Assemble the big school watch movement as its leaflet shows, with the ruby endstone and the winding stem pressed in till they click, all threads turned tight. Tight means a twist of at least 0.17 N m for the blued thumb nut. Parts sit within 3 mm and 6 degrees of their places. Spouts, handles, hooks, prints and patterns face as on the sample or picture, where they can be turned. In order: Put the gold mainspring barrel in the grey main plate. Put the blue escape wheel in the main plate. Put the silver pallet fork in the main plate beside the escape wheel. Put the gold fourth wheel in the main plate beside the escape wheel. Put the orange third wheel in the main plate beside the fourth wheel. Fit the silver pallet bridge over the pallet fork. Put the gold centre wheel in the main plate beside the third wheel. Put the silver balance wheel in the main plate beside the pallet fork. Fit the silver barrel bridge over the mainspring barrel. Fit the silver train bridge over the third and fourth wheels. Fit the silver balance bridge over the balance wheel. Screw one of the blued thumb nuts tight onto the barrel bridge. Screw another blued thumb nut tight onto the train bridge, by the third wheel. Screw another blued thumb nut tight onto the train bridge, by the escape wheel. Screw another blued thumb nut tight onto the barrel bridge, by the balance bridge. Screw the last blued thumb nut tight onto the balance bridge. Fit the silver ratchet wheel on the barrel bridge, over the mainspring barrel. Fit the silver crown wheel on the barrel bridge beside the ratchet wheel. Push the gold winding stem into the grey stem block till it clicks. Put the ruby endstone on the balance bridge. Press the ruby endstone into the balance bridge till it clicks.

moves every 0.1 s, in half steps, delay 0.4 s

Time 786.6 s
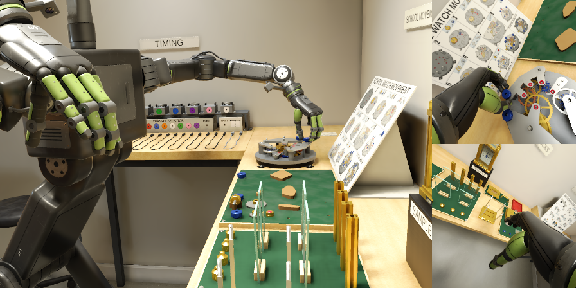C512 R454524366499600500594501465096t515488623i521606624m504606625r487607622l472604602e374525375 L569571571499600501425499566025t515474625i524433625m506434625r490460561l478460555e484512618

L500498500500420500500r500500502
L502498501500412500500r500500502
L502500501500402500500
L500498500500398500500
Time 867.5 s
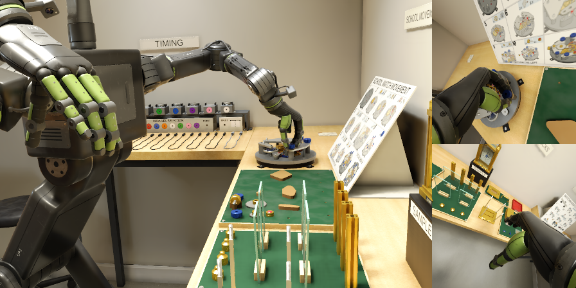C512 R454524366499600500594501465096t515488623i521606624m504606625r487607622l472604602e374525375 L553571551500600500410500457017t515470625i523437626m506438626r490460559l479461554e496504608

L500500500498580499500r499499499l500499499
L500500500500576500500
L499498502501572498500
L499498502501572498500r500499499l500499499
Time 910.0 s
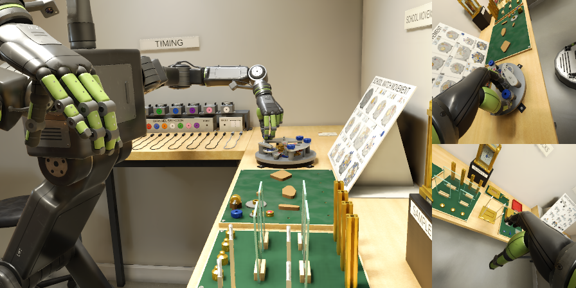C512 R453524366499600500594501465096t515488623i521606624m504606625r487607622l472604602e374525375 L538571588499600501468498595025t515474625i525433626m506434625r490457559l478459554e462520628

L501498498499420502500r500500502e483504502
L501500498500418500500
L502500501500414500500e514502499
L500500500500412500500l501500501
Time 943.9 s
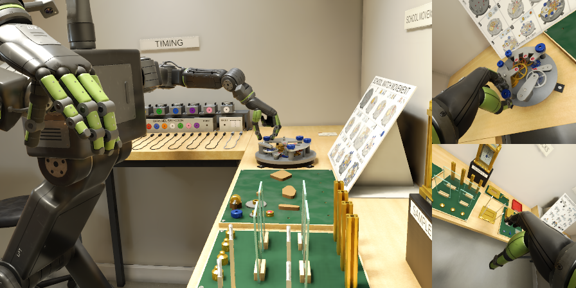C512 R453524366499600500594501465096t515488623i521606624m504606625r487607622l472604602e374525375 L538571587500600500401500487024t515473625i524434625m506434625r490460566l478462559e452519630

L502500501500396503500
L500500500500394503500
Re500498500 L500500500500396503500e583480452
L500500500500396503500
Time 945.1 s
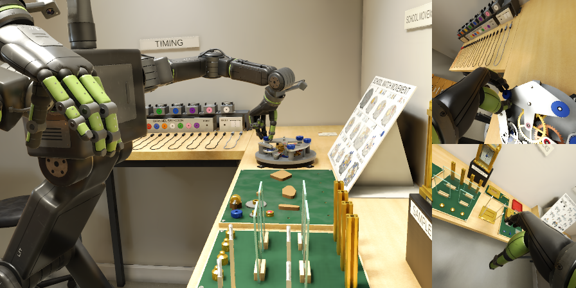C512 R454525366499600500594501465096t515488623i521606624m504606625r487607622l472604602e373524376 L539571587501600501550501413024t515473625i524434625m506434625r490460566l479461559e494509611

L500500500500508500500t500494500i500504500m500505500
L499498502500520500500t500497499i500501500m500501500
L499498502500550500500t501492497i499503499m500503498r500500499l500500499
L499500502500580500500t501487495i499505498m500505497r500500497l500500497
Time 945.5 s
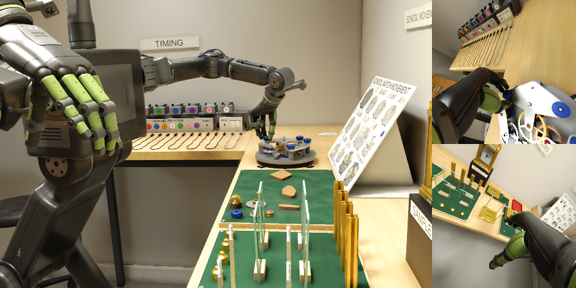C512 R454524366499600500594501465096t515488623i521606624m504606625r487607622l472604602e373524376 L539571587501600501549501413019t515471625i524436625m506437625r490460566l479461559e494509611

L499500502500594500500t501484495i499507498m500507497
L499498502498596499500r500500497l501500497
L499498502498596499500r500500497l501499498
L499498502501596498500t500486496l501499498
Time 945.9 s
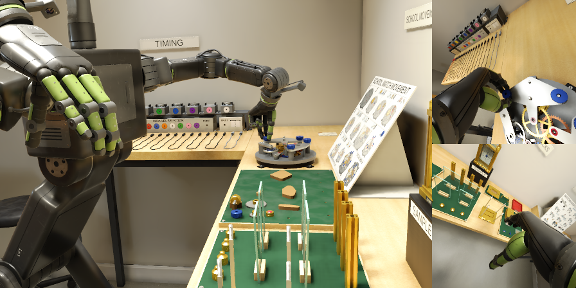C512 R454524366499600500594501465096t515488623i521606624m504606625r487607622l472604602e373524376 L539571587500600501524501403017t515469624i524436625m506438625r490460565l479461559e492510613

L500498500501596498500r500500497l500500498e407528538
L500498500500596500500
L500498500498598499500r500499497l500500498e402532526
L498498499498596499500
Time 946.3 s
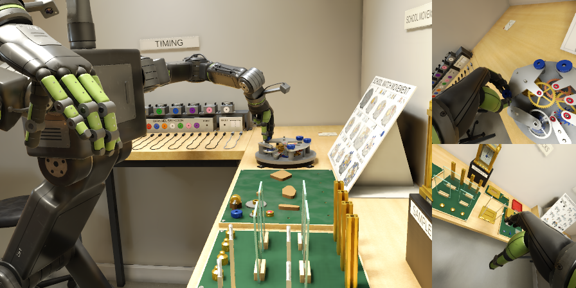C512 R453524366499600500594501465096t515488623i521606624m504606625r487607622l472604602e373524376 L539571587500600500454500411016t516468624i524437625m506438625r490460561l479460555e479513621

L500498497498594499500e430520510
L501498496501586498500t497486496i499508498r499499498l500499499
L501496496500554497500
Lt494486496m500505498l500499499
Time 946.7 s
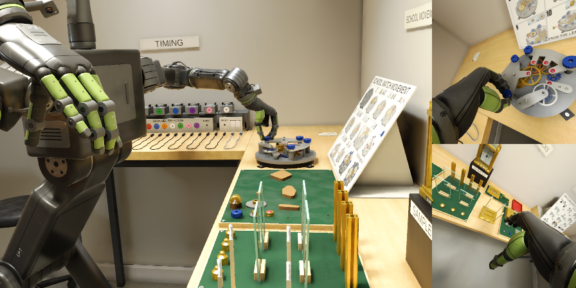C512 R453524366499600500594501465096t515488623i521606624m504606625r487607622l472604602e374524376 L538571588500600500404500472016t517468624i524436625m506438625r490459558l479460553e455520629

hold
L501496493500502500500t496487496i498509497m500504498r500498499l500499499
hold
hold
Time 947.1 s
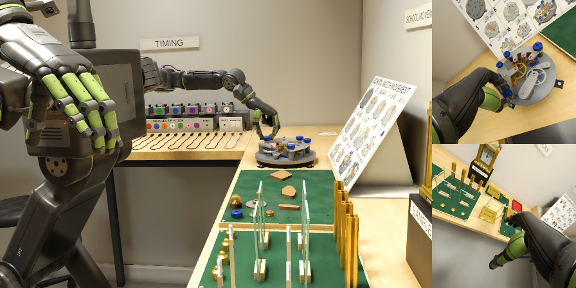C512 R454524366499600500594501465096t515488623i521606624m504606625r487607622l472604602e374524376 L538571588500600501401500512015t517468624i524435626m506440625r490458557l478459552e448522630

L501494493500498500500t498490497i499507498m501503499
L501490493500492500500t499497499i500502499m500501499r500501500
L501484493500482500500t500501500i500499500m500499500
L501478493500470500500t500503500i500497500m500497500e514504499
L499484494500450503500t501504500i500495500m500496500e527498499
L500496497500432503500t500504500i500498500m500496500r500501502l500501501e545490495
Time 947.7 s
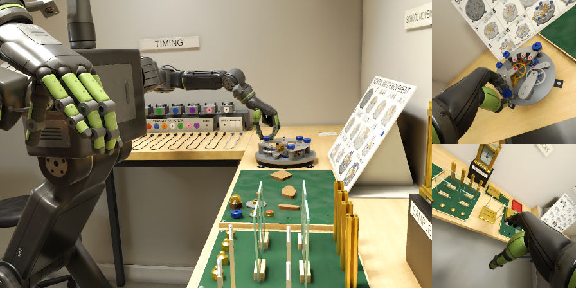C512 R453524366499600500594501465096t515488623i521606624m504606625r487607622l472604602e373524376 L538571588500600501401500511016t516468624i524435626m506439625r490457556l478458551e448522630

L502500501502424501500m500497500r500503503l501502505
L502500501502422501500m501498500r500501506l500501503
L500500500500422500500t499501500i500501500r500501504l501501505
L500500500500426500500r500500503l500501504
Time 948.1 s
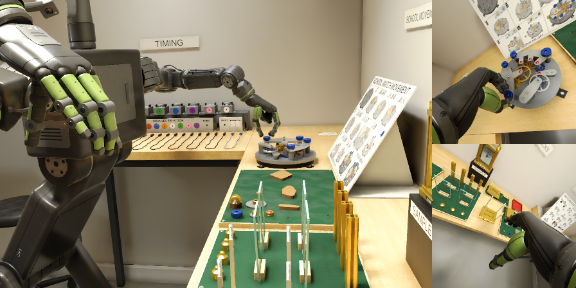C512 R453524366499600500594501465096t515488623i521606624m504606625r487607622l472604602e373524376 L538568587500600500402500482023t516472625i524431625m505436625r490458556l478458551e454521629

L500510500502452501500r500500502
L500518500r500500502l501501503
L499514502r500500502l501500502
L499504502r500500502
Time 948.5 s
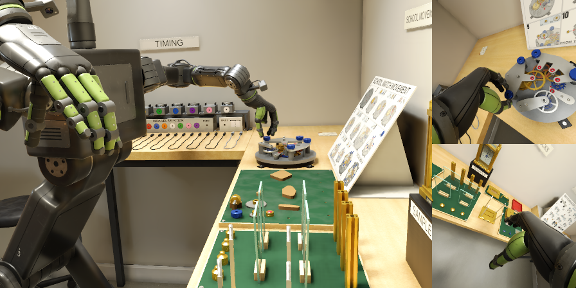C512 R454524366499600500594501465096t515488623i521606624m504606625r487607622l472604602e373524376 L539568587501600500428501431026t515474625i524432625m506433625r490460561l478460556e469516626

Lr500500502
hold
hold
hold
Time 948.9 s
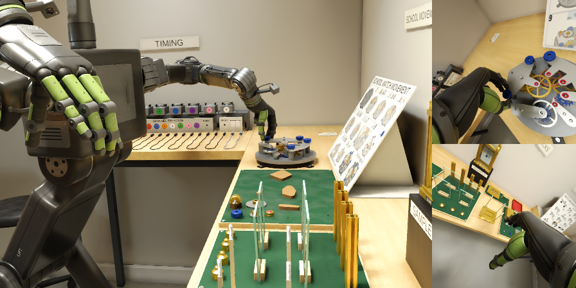C512 R454524366499600500594501465096t515488623i521606624m504606625r487607622l472604602e373524376 L539571587501600501438501421026t515474625i524433625m506433625r490460564l479461559e472515625

L500498500
L501498498
hold
L500498500
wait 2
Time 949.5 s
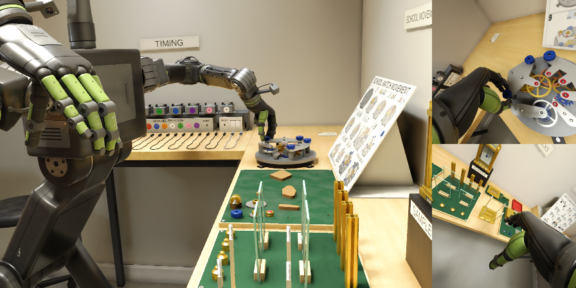C512 R454524366499600500594501465096t515488623i521606624m504606625r487607622l472604602e373524376 L539571587501600501438501421026t515474625i524433625m506433625r490460566l479461560e472515625

Lt500494500i500505500m500505500
hold
L500498500500502500500i500506500m500505500
Lt500499500i500501500m500501500
Lt501488496i499506498m500505497r500500499l500500499
L500500500498504499500t502476491i498511496m499511495r500500497l500500497
L500502500500514500500t503469487i497515494m499515493
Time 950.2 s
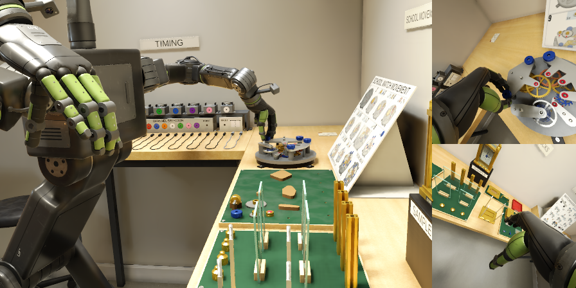C512 R454524366499600500594501465096t515488623i521606624m504606625r487607622l472604602e373524376 L539571587501600501438501421019t515470625i524436626m506436625r490460566l479461560e472515624

L500502500500526500500r500500497
L499502502500550500500i498515495r500500497l501499498
L500502500500574500500l501499498e427524520
L500502500500584500500t500471487r500500497l501499498
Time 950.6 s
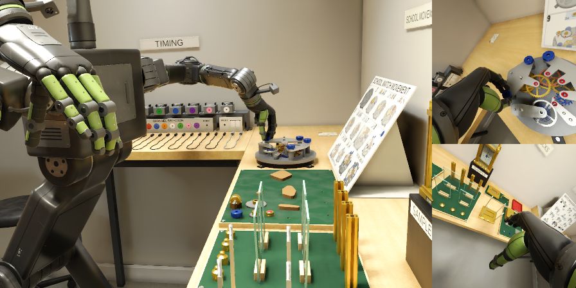C512 R454524366499600500594501465096t515488623i521606624m504606625r487607622l472604602e373524376 L539571587501600501437501423016t515468624i524438625m506437625r490460564l479461559e471515625

L501502498498584499500t496471488m501511495l500500498e429524512
L503502497498582499500t493473488i496517494m501511495r500499497l500500498
L504500495498576499500
L505500494498550499500t490473488i496518493l500499498
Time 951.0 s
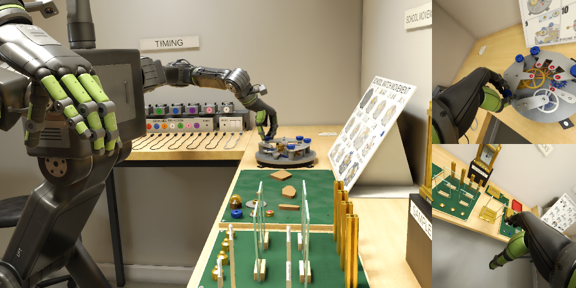C512 R453524366499600500594501465096t515488623i521606624m504606625r487607622l472604602e374524375 L538571587500600501414501449014t520467624i525437625m505439624r490460561l479460555e461518628

hold
Lt490472488m501507497r499499499
hold
L502498491t495479492i498514495m500505498r500499499
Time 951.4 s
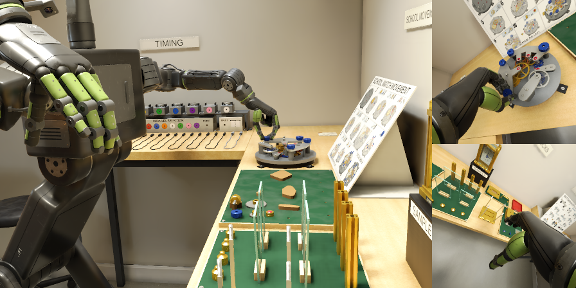C512 R453524366499600500594500465096t515488623i521606624m504606625r487607622l472604602e374524376 L538572588500600501401500510013t523467624i525436626m505442624r490459558l479460553e448521630

L500494490499500502500t497492498i499505499m500501499r501500500
L500490490499494502500t500501500i500499500m500499500
L502482491500482500500t500503500i500497500m500497500r500501501
L502478491500470500500t500504500i500495500m500496500e514504499
L499484494499450502500i500497500m500497499e525502497
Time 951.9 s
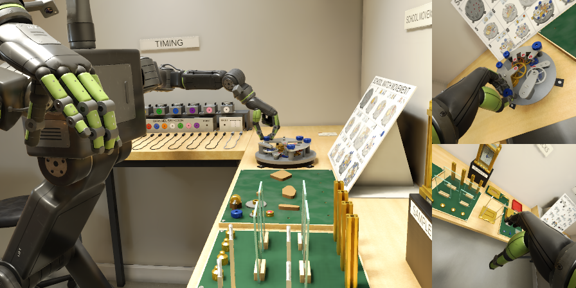C512 R453524366499600500594501465096t515488623i521606624m504606625r487607622l472604602e373524376 L538572588501600501401500513013t522467624i525436626m505442624r490458557l478459552e448521630

L500494497499432502500t498503500m501496500r500500502l500501501e543492494
L502500501500422500500t495502500i499501500m501496501r500499504l501503503
L502500501500420500500t494502500r500500505l500502505
L500500500502420501500m501498501l500500504
